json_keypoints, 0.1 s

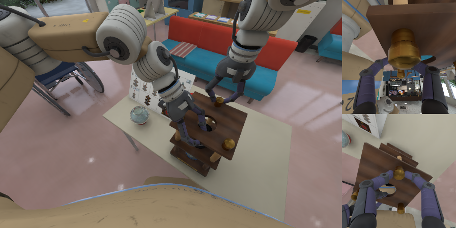R 378 -140 340, 0 0 -100, -8 -100 0, 21, tips 0 -19 145, 0 18 146. L 261 -71 308, -31 -56 -77, 88 -48 0, 32, tips 0 23 146, 0 -26 146. Base. Head 4 54. Camera 94 5 635, 58 4 -81, 7 -100 0
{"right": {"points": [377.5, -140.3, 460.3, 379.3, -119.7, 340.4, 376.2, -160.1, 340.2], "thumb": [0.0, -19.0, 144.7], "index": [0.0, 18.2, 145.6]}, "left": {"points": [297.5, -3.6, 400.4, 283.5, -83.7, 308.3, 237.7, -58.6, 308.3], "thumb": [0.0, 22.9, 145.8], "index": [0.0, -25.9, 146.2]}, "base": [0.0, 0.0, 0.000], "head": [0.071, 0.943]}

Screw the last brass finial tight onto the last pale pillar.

{"right": {"points": [377.8, -140.5, 456.1, 385.2, -129.4, 336.1, 371.2, -151.1, 336.0], "thumb": [0.0, 1.2, 136.2], "index": [0.0, -12.7, 130.1]}, "left": {"points": [297.4, -3.5, 400.6, 277.0, -80.0, 308.5, 244.3, -62.2, 308.5], "thumb": [0.0, 0.2, 136.1], "index": [0.0, 7.4, 133.0]}, "base": [0.0, -0.1, 0.000], "head": [0.070, 0.942]}
